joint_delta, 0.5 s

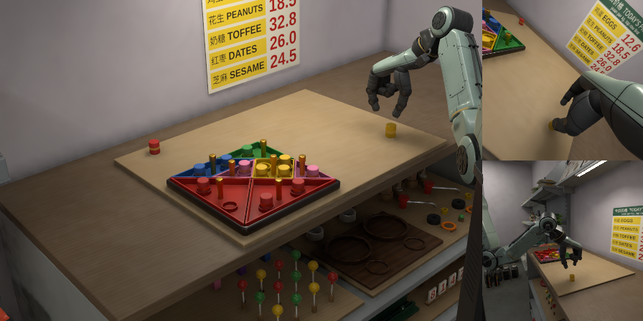R joints -1 11 118 29 -98 -36, 558 120 97, 3 4 -100, 66 75 5, 21, tips 19 28 149, 20 84 150, 8 52 89, -14 48 79. Torso joints 676. Base. Camera -898 451 726, 89 2 -46, 0 -100 -4

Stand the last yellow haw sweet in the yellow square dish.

R521493456494546471500t500500500i501500499m500500500r500500500 B500500500
